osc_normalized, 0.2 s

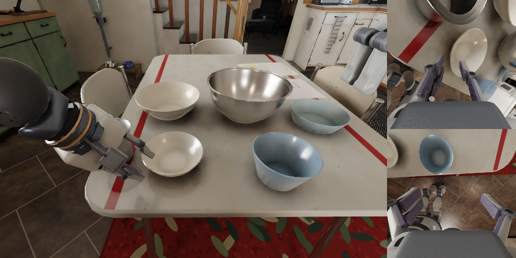R 377 -240 267, 0 0 -100, 0 -100 0, 120. L 416 130 77, 40 -32 -86, 67 -53 51, 36. Camera 164 5 360, 79 4 -61, 6 -100 0

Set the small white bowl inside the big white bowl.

[0.000, 0.000, 0.000, 0.000, 0.000, 0.000, -1.00, 0.052, -0.043, -0.115, 0.000, 0.000, 0.000, 0.40]
